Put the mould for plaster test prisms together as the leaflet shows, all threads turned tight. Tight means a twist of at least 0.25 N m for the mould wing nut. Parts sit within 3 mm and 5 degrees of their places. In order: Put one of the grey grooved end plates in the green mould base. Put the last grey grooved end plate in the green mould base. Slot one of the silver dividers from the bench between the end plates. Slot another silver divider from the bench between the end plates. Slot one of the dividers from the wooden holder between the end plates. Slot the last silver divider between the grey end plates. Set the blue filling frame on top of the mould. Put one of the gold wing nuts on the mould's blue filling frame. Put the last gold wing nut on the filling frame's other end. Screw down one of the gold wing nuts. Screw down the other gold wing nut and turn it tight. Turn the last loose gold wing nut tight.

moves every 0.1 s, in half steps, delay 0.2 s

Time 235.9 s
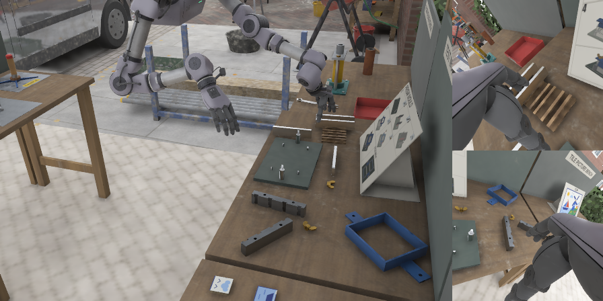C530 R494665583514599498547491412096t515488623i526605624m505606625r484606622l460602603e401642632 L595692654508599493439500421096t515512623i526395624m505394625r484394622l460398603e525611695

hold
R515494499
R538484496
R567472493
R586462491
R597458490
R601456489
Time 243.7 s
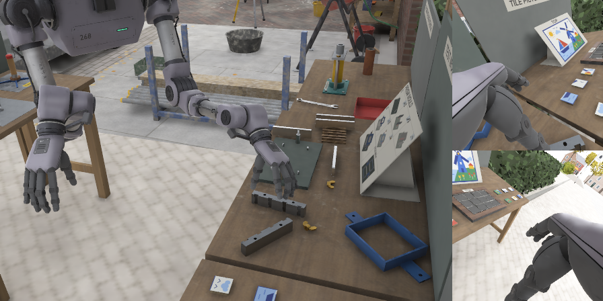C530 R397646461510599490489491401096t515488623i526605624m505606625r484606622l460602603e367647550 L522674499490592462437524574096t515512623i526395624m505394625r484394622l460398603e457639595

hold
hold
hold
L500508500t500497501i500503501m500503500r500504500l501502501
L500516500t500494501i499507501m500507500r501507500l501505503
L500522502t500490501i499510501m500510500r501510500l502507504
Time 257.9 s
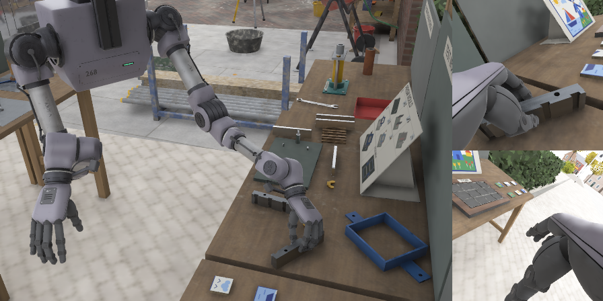C530 R401670445510599490489491401096t515488623i526605624m505606625r484606622l460602603e371671534 L544714487483591462440521577018t514472624i522440626m505439625r488438622l468436609e482653577

L507456592502526500500
L506468606502530500500
L507472612501532502500t505467486m500506497l499500500
L508474615501532502500
L509474613501532502500
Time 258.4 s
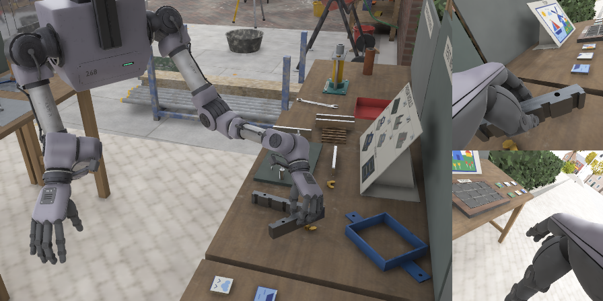C530 R401669445510599490489491401096t515488623i526605624m505606625r484606622l460602603e371670534 L545703502478591465452521585018t514472624i522440626m505439625r488438622l468436609e485660596

L507474612502532500500
L507474612502532500500
L506476614502532500500
L507476612501530502500
L507474612503532503500
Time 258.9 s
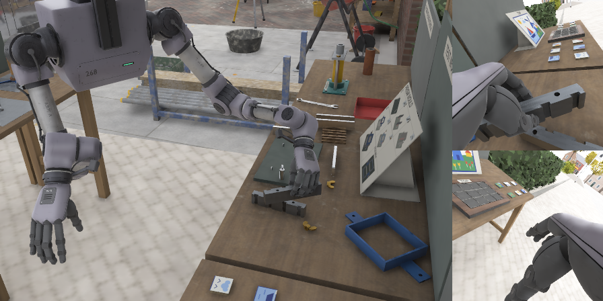C530 R401669445510599490489491401096t515488623i526605624m505606625r484606622l460602603e371670534 L545699532469592474477519595018t515472624i522440626m505439625r488438622l468436609e496657623

L508474615504532501500
L509476613502532500500
L508476617502532500500
L507478610504530501500
L506486600504526501500
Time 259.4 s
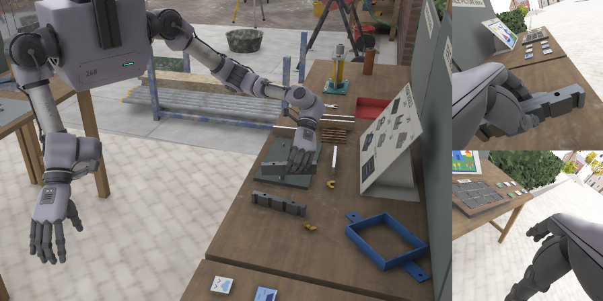C530 R401669445510599490489491401096t515488623i526605624m505606625r484606622l460602603e371670534 L546694561464592486504516599018t515472624i522440626m505439625r488438622l468436609e505644643

L505498583502522500500
L504512563501518502500
L505518542502512500500
L504514519
L505502505500502500500
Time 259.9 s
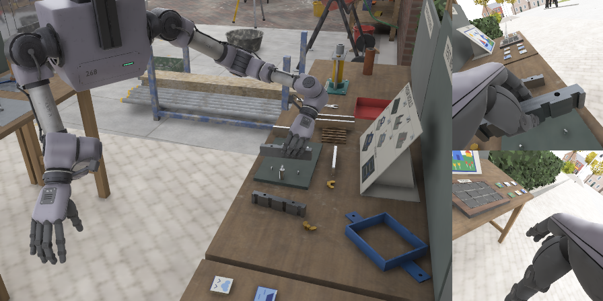C530 R401670445510599490489491401096t515488623i526605624m505606625r484606622l460602603e371670534 L546694588462592497528514595018t515472624i522440626m505439625r488438622l468436609e509635653

hold
hold
hold
L502492500
L504502499501500502500
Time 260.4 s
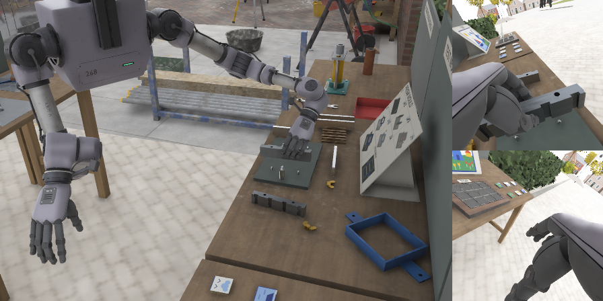C530 R401669445510599490489491401096t515488623i526605624m505606625r484606622l460602603e371670534 L546697590461592498530514594018t515472624i522440626m505439625r488438622l468436609e508636652

L507522497501498504500
L505536495501498504500
L503536497501500502500
L504530501
L506522501
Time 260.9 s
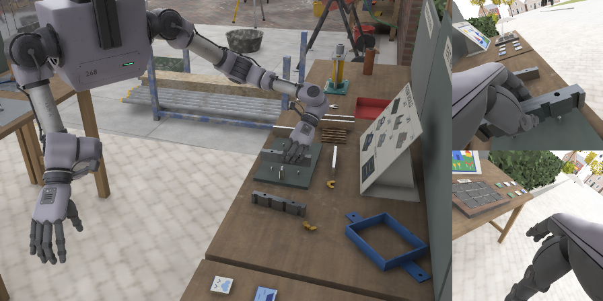C530 R401669445510599490489491401096t515488623i526605624m505606625r484606622l460602603e371670534 L547701590459591498529515595018t515472624i522440626m505439625r488438622l468436609e508639647

L504518501
L502514499
L504514499
L504514501
L502510500
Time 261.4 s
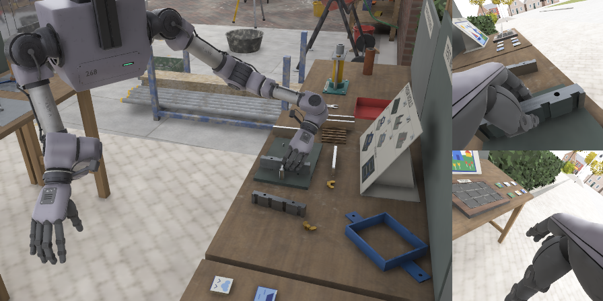C530 R401669445510599490489491401096t515488623i526605624m505606625r484606622l460602603e371670534 L547709590459591499529514595017t515472624i522440626m505439625r488438622l468436609e507643641

hold
hold
hold
L502502500t503482495i499510497m500503499r500502499
Lt500501500i500501500m500501500r500501500
Li500499500m500499500r500499500l500499500
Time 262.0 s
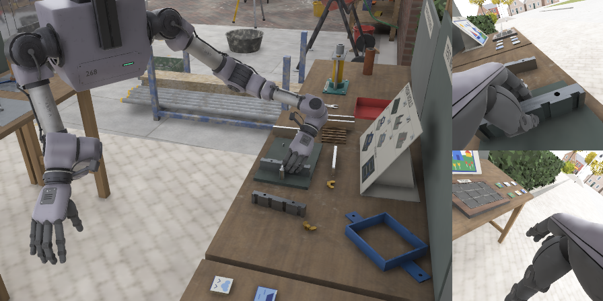C530 R401669445510599490489491401096t515488623i526605624m505606625r484606622l460602603e371670534 L547712590459591499529514595017t515472624i522440626m505439625r488438622l468436609e507644639

hold
Lt500500499i500499500m500499500r500499500l500498500
Lm500499500r500498500l500498500
Lt500504500i500495500m500495500r500495500l499495500
Lt500505500i501491499m500492500r499493500l499493500
Lt500503500i501493498m500494500r500495500l499495500
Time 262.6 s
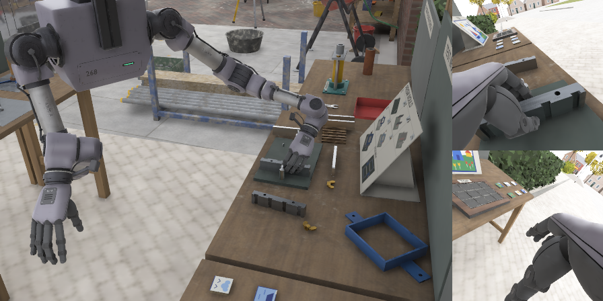C530 R401670445510599490489491401096t515488623i526605624m505606625r484606622l460602603e371670534 L547712590459591499529514595022t515474624i522437627m505436625r488436622l468434609e507644639

Lt500499500i500497499m500498500
L500488500t500498500l500501500
L502468500
L502444500t500504500i500496500m500495500r500495500l499497500
L500426498t500506500i500495500m500494500r499494500l499495500
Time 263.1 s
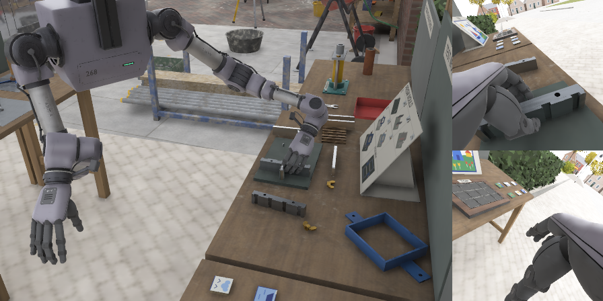C530 R401669445510599490489491401096t515488623i526605624m505606625r484606622l460602603e371670534 L547711590459591499529514595031t515476624i523430625m505430625r487430622l467429609e507644639

L498424491499500498500
L494430480500502492500
L488452462499504485500t500501500i500499500
L482476445499504477500
L477498429500504471500
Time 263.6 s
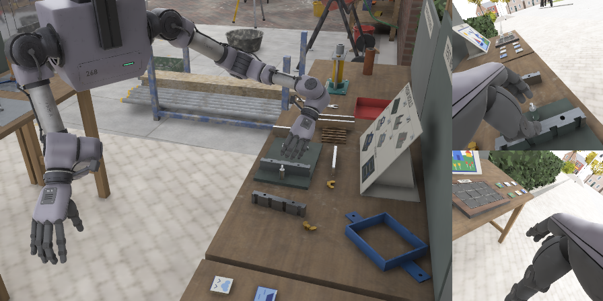C530 R402670445510599490489491401096t515488623i526605624m505606625r484606622l460602603e371670534 L547693587463593500531512594042t515482624i523425625m505425625r487424622l466424609e509636651

L473514420501506467500
L475522414500508465500
L475522412498508463500
L477522415498506463500
L474522416498506463500
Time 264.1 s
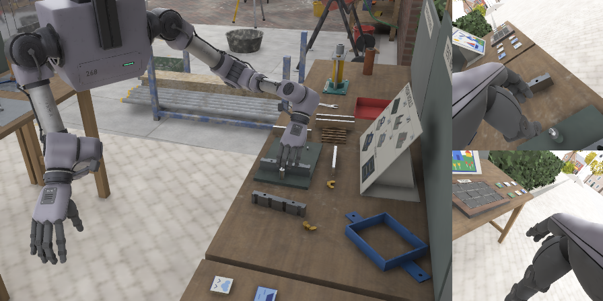C530 R402669445510599490489491401096t515488623i526605624m505606625r484606622l460602603e371670534 L542694570486599502537504593042t515482624i523425625m505424625r487424622l466424609e504644648

L474524416498506463500
L476522416496508464500
L480522428497506469500
L483518441498506473500
L487512460501504480500
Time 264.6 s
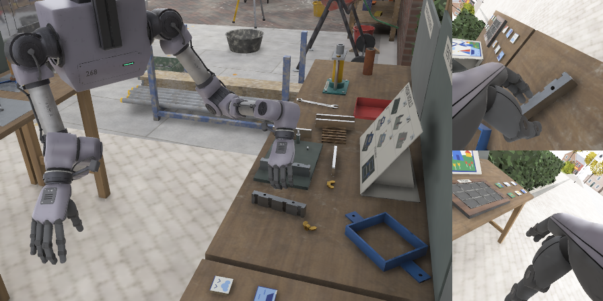C530 R401669445510599490489491401096t515488623i526605624m505606625r484606622l460602603e371670535 L537701547520598499543492590042t515482624i523425625m505424625r487424622l466424609e487662628

hold
hold
hold
L500500500
L500504498
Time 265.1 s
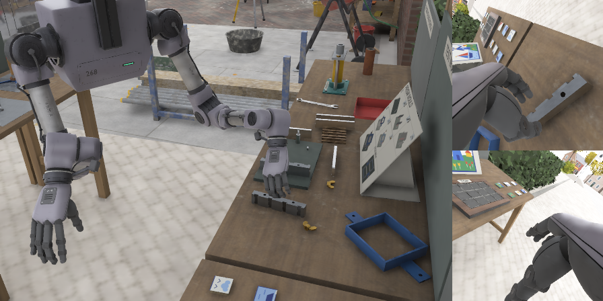C530 R402670445510599490489491401096t515488623i526605624m505606625r484606622l460602603e371670534 L535703540532595498543487589042t515482624i523425625m505424625r487424622l466424609e478667617

L500522500498500500500
L502540500
L500552502
L500552500
L498544500
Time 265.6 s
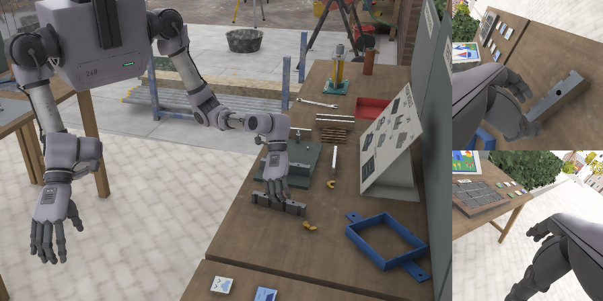C530 R401670445510599490489491401096t515488623i526605624m505606625r484606622l460602603e371670534 L535708540532595497543488589042t515482624i523425625m505424625r487424622l466424609e477668617

L498530500
L500516500
hold
hold
Lt500498500i500501500m500501500r500502500l501503500
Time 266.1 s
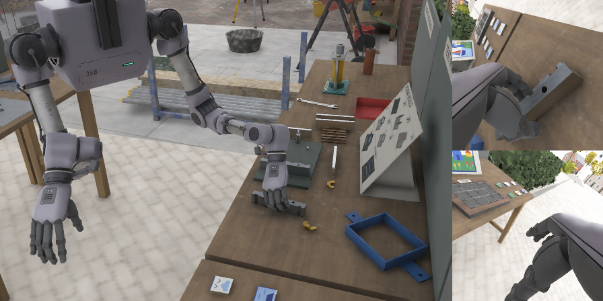C530 R401669445510599490489491401096t515488623i526605624m505606625r484606622l460602603e371670534 L535716540531595497543488589042t515482624i523425625m505424625r487424622l466424609e475669616

Lt500495500i500505500m500504500r500505500l501506500
Lr500505500
Lt500496500i500505500m500504500r500505500l501505500
Lt500496500i500505500m500504500r500506500l501505500
Li500505500m500504500r500506500l501505500
Lt500496500i500505500m500504500r501506500l501504500
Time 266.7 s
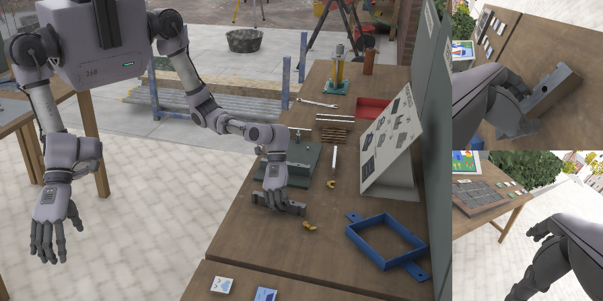C530 R402669445510599490489491401096t515488623i526605624m505606625r484606622l460602603e371670534 L535716540532595497543488589032t515477624i523430625m505429625r487430622l467431609e475669616

Lt500496500i500505500m500504500r501506500l501504500
Lt500496500i500501500m500504500r501506500l501504500
Lt500496500i500499500m500504500r500500499l501504500
Lt500496500m500504500r500499499l501504500
Lt500495499i500504499m500501500r500503499l500501500
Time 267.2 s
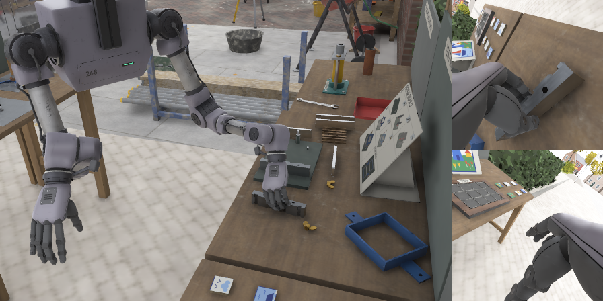C530 R401669445510599490489491401096t515488623i526605624m505606625r484606622l460602603e371670534 L535716539532595497543488589022t515472624i522435626m505435625r488437623l469438609e475669616

Lt501485495i499511497m500504498r500503499
Lt502478492i499514496m500506497r500504499
Lt503476491i499514496m500507497r500505498
Lt503474490i499515495m500508497
Lt504471488i499516494m500509496
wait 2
L502490500
L502478500
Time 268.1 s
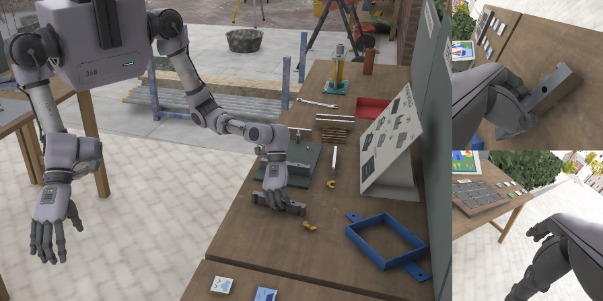C530 R401669445510599490489491401096t515488623i526605624m505606625r484606622l460602603e371670534 L535716540531595497543488589018t515469624i522436625m505436625r488437621l469439609e475669616

L503458503498500500500
L506440508498502501500
L512420521498504501500i499518494r500502500
L517414535498506501500
L524416549496510501500
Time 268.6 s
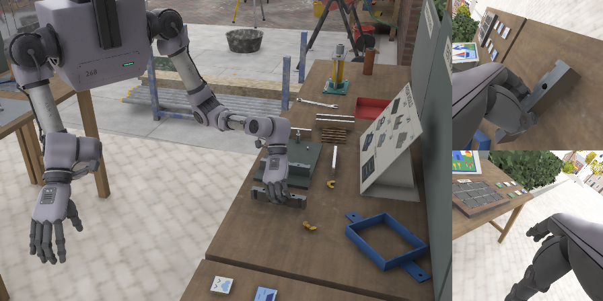C530 R401669445510599490489491401096t515488623i526605624m505606625r484606622l460602603e371670534 L535709541531595496544489589017t516468624i522435625m505436625r488439621l469439609e477668619

L526426557495512503500t502473488r500504499
L524436555495510503500
L519448543495508503500
L511468525
hold
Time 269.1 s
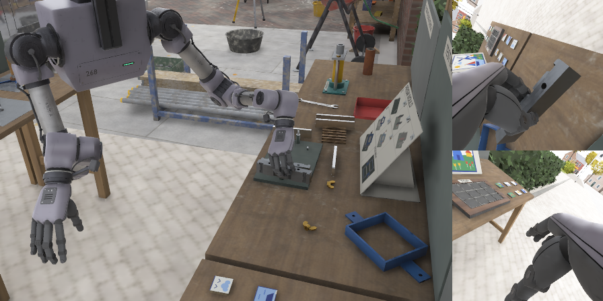C530 R401670445510599490489491401096t515488623i526605624m505606625r484606622l460602603e371670534 L540691554529595491551493585017t516468624i522435626m505436625r488439621l469439609e491658638

hold
hold
hold
hold
L504492499t501473488i499519493
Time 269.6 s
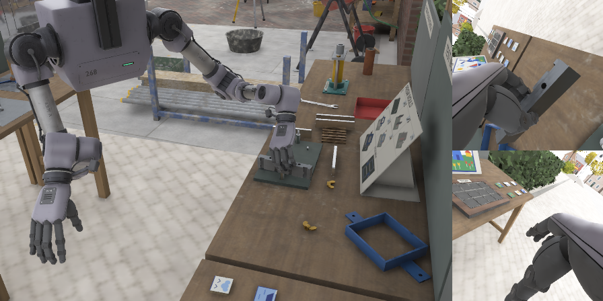C530 R401669445510599490489491401096t515488623i526605624m505606625r484606622l460602603e371670534 L541690556528595489553494585017t516468624i522435626m505436625r488439621l469439609e495653643

hold
hold
hold
L502492500
hold
B498503502
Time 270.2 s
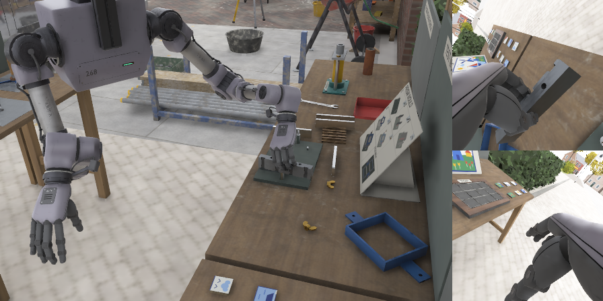C530 R401669445510599490489491401096t515488623i526605624m505606625r484606622l460602603e371670534 L542689556528595489553494585017t516468624i522435626m505436625r488439621l469439609e496653643

B493512508
B486525517
B479537526
B473547533
B469552536
Lt500473488m500510496r500503500 B468554537
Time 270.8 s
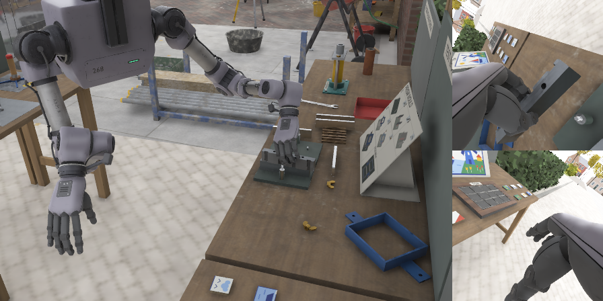C530 R411669454511599490493491401096t515488623i526605624m505606625r484606622l460602603e378670543 L547689571528595490549494587017t516468624i522435626m505436625r488439622l469439609e498653657

B468553537
B471548534
Lt501473489r500505498 B477540528
B483530521
B491516511
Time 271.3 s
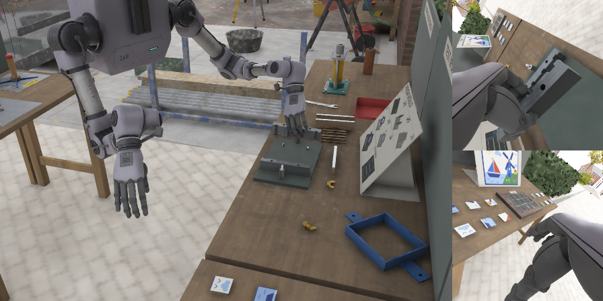C530 R441670488512599492506491401096t515488623i526605624m505606625r484606622l460602603e396670570 L560689621529595494537494593017t514468624i522436625m505435625r488438622l469439609e500653699

hold
hold
Lt503472488m500509496r500503499
hold
hold
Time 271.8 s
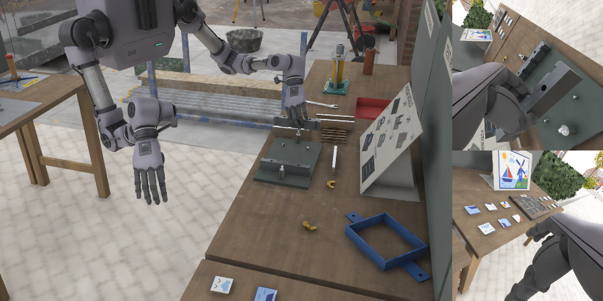C530 R448669497512599492510491401096t515488623i526605624m505606625r484606622l460602603e401670579 L562690635529595495534494594017t514468624i522436625m505436625r488439622l469439609e499653711

hold
hold
L500518498500502500500
L499542494498502501500
L498558491496504501500
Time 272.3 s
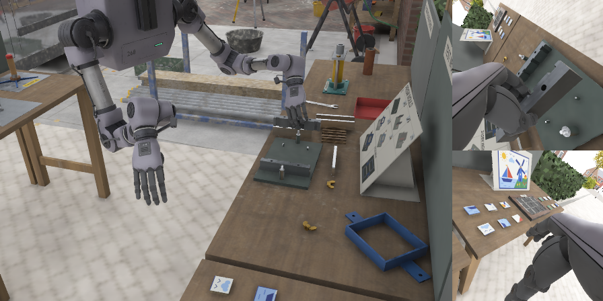C530 R448669497512599492510491401096t515488623i526605624m505606625r484606622l460602603e400670579 L563689635529595495534494594017t514468624i522436625m505436625r488439622l469439609e499653711

L498554491
L501546496498502500500
L500536498
L502524499
L502520500
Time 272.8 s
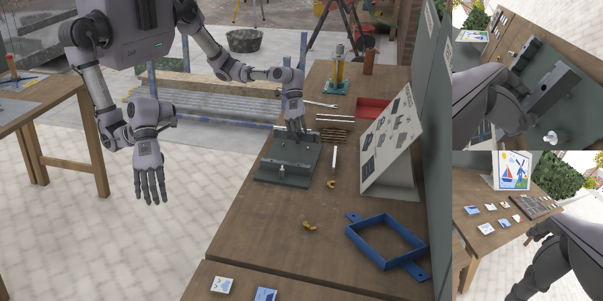C530 R448670497512599492510491401096t515488623i526605624m505606625r484606622l460602603e400670579 L562704633529596493536496593017t514468624i522436625m505436625r488440622l469439609e495659705

L502514499500500500500
L500512500
L502510500
L502510500
L502504500
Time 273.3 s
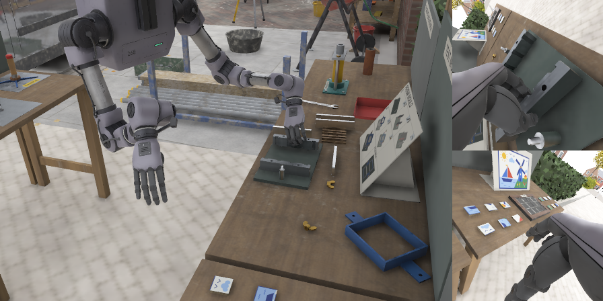C530 R448670497512599492510491401096t515488623i526605624m505606625r484606622l460602603e400670579 L562711633528596492536497593017t514468624i522436625m505436625r488440622l469439609e493661702

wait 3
L500504500t502485495i499509497m500505498r500501500
Lt501500500i500501500m500501500r500501500
Lt500501500i500499500m500499500r500499500l500499500
Li500499500
Lt499500500i500499500m500498500r500498500l500498500
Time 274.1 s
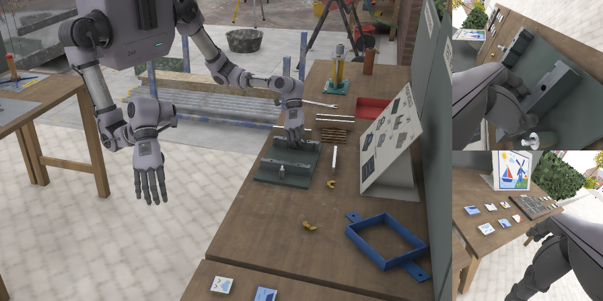C530 R449669497512599492510491401096t515488623i526605624m505606625r484606622l460602603e400670579 L562713633529595492536497593020t515470624i522436625m505436625r488440622l469439609e492661702

Li500499500r500498500l500498500
Lt500504500i500495500m500495500r499494500l499495500
Lt501506500i501494500r499494500l498493500
Lt501504500i500497500m500497500r499492500
Lm500500501r500496500l499496500
L501488502m500501500
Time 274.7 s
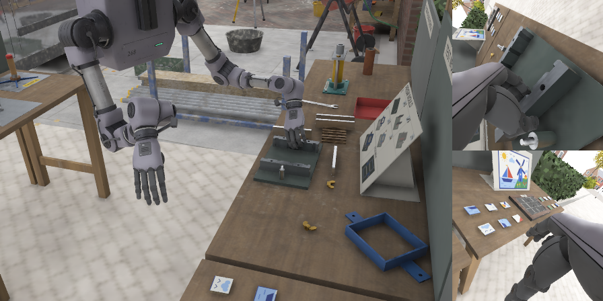C530 R449670497512599492510491401096t515488623i526605624m505606625r484606622l460602603e400670579 L562713633529596493536497593028t514474624i522430626m505431625r488434622l468434609e492661702

L501468502t500502500i500501500
L501446502t500498501i500504500m500503500r500504500l501502500
L500428500t500496500i500502500m500501500
L501422504501500504500t501489498i500505499m500502500
L503428513502498509500t500499500i500501500
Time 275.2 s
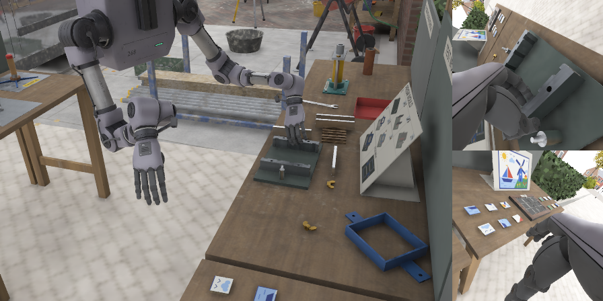C530 R449670497512599492510491401096t515488623i526605624m505606625r484606622l460602603e400670579 L562707634529596493536496593029t515476624i522431626m505431625r487430622l467430609e494660704

L504450528505498515500
L505476542505496522500
L506498553508496527500
L508514561509494531500
L507522565508494535500
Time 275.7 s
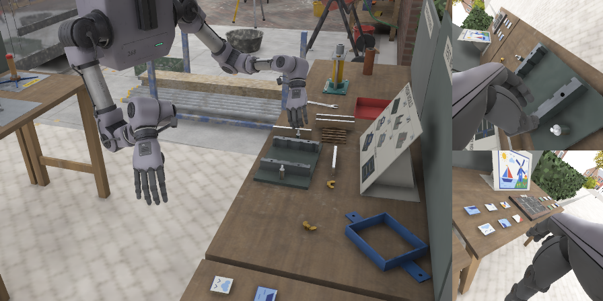C530 R449669497512599492510491401096t515488623i526605624m505606625r484606622l460602603e400670579 L563693639520598496535497594024t515472624i522433626m505433625r487434622l468432609e502651712

L507524567508494535500
L507524565508496535500
L508524563509496533500
L506522555508496528500
L505520548509496525500
